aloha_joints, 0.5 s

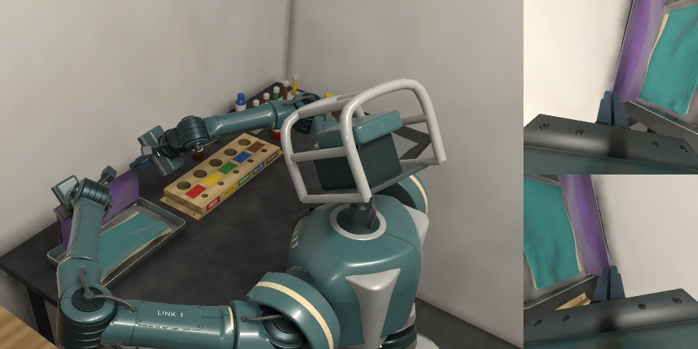R joints 102 26 -94 88 -119 60 -22, 644 -55 184, 74 19 -65, 66 -1 75, 2. L joints 106 42 -100 91 -110 49 -37, 652 160 185, 73 -23 -64, -65 2 -76, 2. Torso joints 295. Base. Camera -250 791 1031, 43 -69 -58, -84 -55 4
[1.842, 0.725, -1.745, 1.590, -1.922, 0.859, -0.639, 0.02, 1.782, 0.460, -1.648, 1.540, -2.084, 1.048, -0.387, 0.02, 0.295, 0.000, 0.000, 0.000]

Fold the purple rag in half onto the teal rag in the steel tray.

[1.782, 0.712, -1.757, 1.568, -2.079, 0.764, -0.566, 0.00, 1.731, 0.456, -1.680, 1.527, -2.241, 0.974, -0.322, 0.00, 0.295, 0.000, 0.000, 0.000]
